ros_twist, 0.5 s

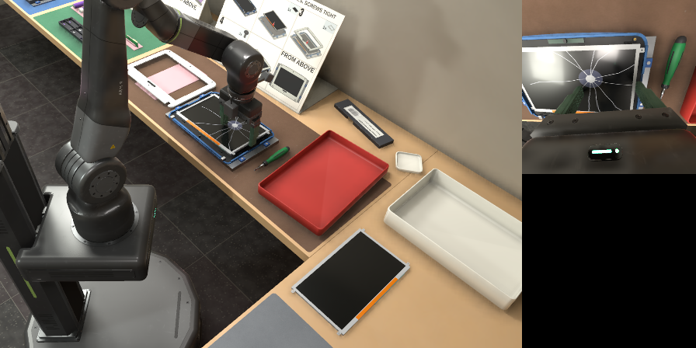R 394 216 42, -4 5 -100, 70 -71 -6, 97. Base. Camera 370 -765 900, 7 69 -72, 100 -4 5

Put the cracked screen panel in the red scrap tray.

twist: {linear: {x: -0.009, y: -0.014, z: 0.022}, angular: {x: 0.37, y: -0.23, z: 0.20}}
gripper: {position: 0.095}
cmd_vel: {linear: {x: 0.000, y: 0.000}, angular: {z: 0.000}}
